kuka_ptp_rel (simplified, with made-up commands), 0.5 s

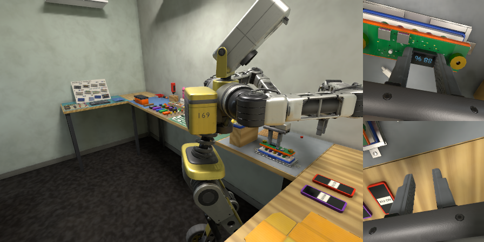R joints 93 10 -91 70 -87 90 122, 506 -12 151, 0 0 -100, 88 48 0, 27. L joints 100 24 -114 119 -92 68 -56, 331 60 70, 0 0 -100, -50 86 0, 32. Torso joints 394. Base. Camera -208 -716 498, 8 94 -33, 99 -10 -4

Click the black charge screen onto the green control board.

L: PTP_REL {A1 0.56, A2 0.31, A3 0.51, A4 0.12, A5 0.81, A6 0.46, A7 -0.41}
L: GRIP(47.4)
